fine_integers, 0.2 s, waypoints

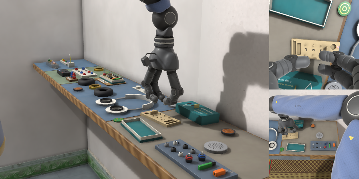R 620 270 56, 0 1 -100, -54 84 1, 16, tips 0 -20 159, 15 19 160, -15 19 160. Camera 473 -696 361, 6 96 -26, 100 -6 0
61984,26952,5593,8764,-30137,-111,1588,0,-1986,15904,1517,1852,16034,-1517,1852,16034

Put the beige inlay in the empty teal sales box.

60352,28624,5291,8598,-30175,-136,1584,0,-1978,15913,1517,1883,16049,-1517,1883,16050
